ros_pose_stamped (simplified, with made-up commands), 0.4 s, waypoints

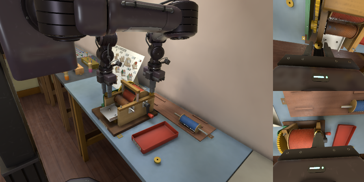R 515 -70 1017, 0 0 -100, 4 -100 0, 0. L 316 63 999, -1 1 -100, 7 -100 -1, 37. Base. Camera -41 -610 1444, 55 67 -49, 78 -62 4
right_pose: {position: {x: 0.5149, y: -0.0702, z: 1.0170}, orientation: {x: -1.000, y: -0.022, z: 0.002, w: 0.000}}
right_gripper: {position: 0.0000}
left_pose: {position: {x: 0.3164, y: 0.0632, z: 0.9990}, orientation: {x: -0.999, y: -0.036, z: 0.002, w: 0.003}}
left_gripper: {position: 0.0366}
base: {forward: 0.0000, left: 0.0000, turn_left: 0.000}

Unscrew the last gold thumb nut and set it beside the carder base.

right_pose: {position: {x: 0.5150, y: -0.0703, z: 1.0162}, orientation: {x: -0.911, y: 0.412, z: 0.002, w: 0.001}}
right_gripper: {position: 0.0001}
left_pose: {position: {x: 0.3169, y: 0.0632, z: 0.9989}, orientation: {x: -0.926, y: 0.378, z: 0.001, w: 0.001}}
